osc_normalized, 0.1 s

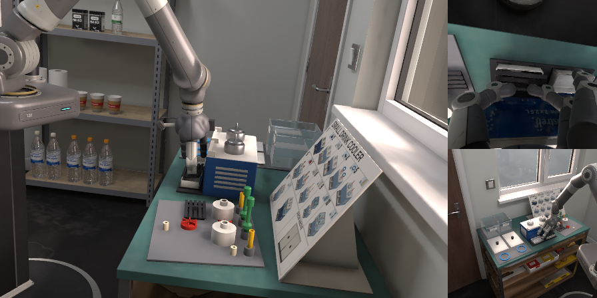R 523 245 59, 3 12 -99, -49 87 9, 20, tips 0 -24 157, 30 104 172, 0 19 160, -30 103 172. Base. Camera 1107 -781 507, -41 86 -31, 88 46 11

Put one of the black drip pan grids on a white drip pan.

[0.002, -0.001, -0.012, 0.000, 0.000, 0.000, 0.93, 0.000, 0.000, 0.000, 0.000, 0.000, 0.000, 0.000, 0.000, 0.000, 0.000, 0.000, 0.000, 0.000, 0.000, 0.000]
